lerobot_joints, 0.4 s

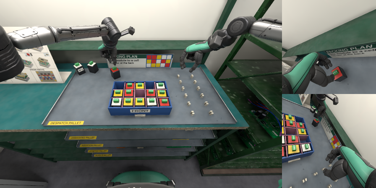R joints 113 62 -107 96 103 -51 -9, 556 -231 162, 0 0 -100, 76 65 0, 25, tips 15 26 125, 24 67 126, 6 66 126, -10 40 66, -21 40 59. L joints 105 20 -109 64 68 -73 84, 679 154 123, 0 0 -100, -83 -56 0, 25, tips 15 -27 124, 24 -67 125, 6 -67 125, -10 -40 66, -21 -39 60. Torso joints 270. Base. Head -1 43. Camera 124 -1 462, 66 -1 -75, -1 -100 0
{"right_j1.pos": 112.8, "right_j2.pos": 61.6, "right_j3.pos": -107.4, "right_j4.pos": 96.3, "right_j5.pos": 103.3, "right_j6.pos": -50.6, "right_j7.pos": -9.0, "right_grip.pos": 26, "right_thumb_x.pos": 15.0, "right_thumb_y.pos": 26.4, "right_thumb_z.pos": 124.7, "right_index_x.pos": 23.6, "right_index_y.pos": 66.7, "right_index_z.pos": 125.8, "right_middle_x.pos": 5.9, "right_middle_y.pos": 66.4, "right_middle_z.pos": 125.5, "right_ring_x.pos": -10.1, "right_ring_y.pos": 39.8, "right_ring_z.pos": 66.0, "right_little_x.pos": -21.3, "right_little_y.pos": 39.5, "right_little_z.pos": 59.4, "left_j1.pos": 105.2, "left_j2.pos": 20.3, "left_j3.pos": -109.3, "left_j4.pos": 63.8, "left_j5.pos": 67.8, "left_j6.pos": -73.1, "left_j7.pos": 83.9, "left_grip.pos": 26, "left_thumb_x.pos": 15.0, "left_thumb_y.pos": -26.9, "left_thumb_z.pos": 124.2, "left_index_x.pos": 23.7, "left_index_y.pos": -66.7, "left_index_z.pos": 125.0, "left_middle_x.pos": 6.2, "left_middle_y.pos": -66.6, "left_middle_z.pos": 125.4, "left_ring_x.pos": -9.7, "left_ring_y.pos": -40.2, "left_ring_z.pos": 66.1, "left_little_x.pos": -21.2, "left_little_y.pos": -39.0, "left_little_z.pos": 60.1, "t1.pos": 270.3, "forward.pos": 0.0, "left.pos": 0.0, "turn_left.pos": 0.0, "pan.pos": -0.7, "tilt.pos": 42.9}

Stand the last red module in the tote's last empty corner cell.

{"right_j1.pos": 112.8, "right_j2.pos": 61.6, "right_j3.pos": -107.4, "right_j4.pos": 96.3, "right_j5.pos": 103.4, "right_j6.pos": -50.6, "right_j7.pos": -9.0, "right_grip.pos": 26, "right_thumb_x.pos": 15.2, "right_thumb_y.pos": 26.2, "right_thumb_z.pos": 124.7, "right_index_x.pos": 23.6, "right_index_y.pos": 66.8, "right_index_z.pos": 125.8, "right_middle_x.pos": 5.8, "right_middle_y.pos": 66.5, "right_middle_z.pos": 125.5, "right_ring_x.pos": -10.2, "right_ring_y.pos": 40.2, "right_ring_z.pos": 66.2, "right_little_x.pos": -21.0, "right_little_y.pos": 39.6, "right_little_z.pos": 59.5, "left_j1.pos": 103.6, "left_j2.pos": 20.0, "left_j3.pos": -110.2, "left_j4.pos": 63.3, "left_j5.pos": 67.0, "left_j6.pos": -71.5, "left_j7.pos": 84.9, "left_grip.pos": 25, "left_thumb_x.pos": 14.9, "left_thumb_y.pos": -27.1, "left_thumb_z.pos": 124.7, "left_index_x.pos": 23.8, "left_index_y.pos": -66.8, "left_index_z.pos": 125.0, "left_middle_x.pos": 6.2, "left_middle_y.pos": -67.1, "left_middle_z.pos": 125.0, "left_ring_x.pos": -9.7, "left_ring_y.pos": -40.0, "left_ring_z.pos": 66.6, "left_little_x.pos": -21.0, "left_little_y.pos": -39.1, "left_little_z.pos": 60.2, "t1.pos": 270.3, "forward.pos": 0.0, "left.pos": 0.0, "turn_left.pos": 0.0, "pan.pos": -0.8, "tilt.pos": 42.9}
